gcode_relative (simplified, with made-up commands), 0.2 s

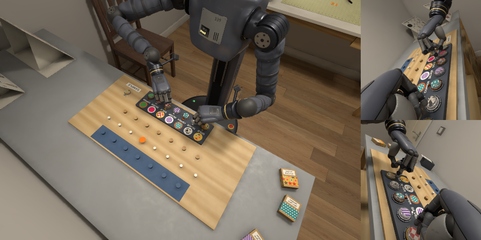R 407 12 876, 10 33 -94, 51 80 33, 0, tips 21 44 80, 18 47 124, 6 44 75, -10 40 66, -22 38 60. L 386 174 876, 13 -32 -94, -58 74 -33, 0, tips 21 -44 80, 17 -47 124, 6 -44 75, -10 -40 66, -22 -39 60. Base. Camera 785 421 1582, -41 -36 -84, -67 74 1

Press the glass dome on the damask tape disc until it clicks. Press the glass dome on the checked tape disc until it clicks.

T1 G91 G1 X1.5 Y-8.8 Z-6.0
T2 G91 G1 X1.7 Y-9.2 Z-6.4
T2 M100 (index) -0.1 -0.7 1.3
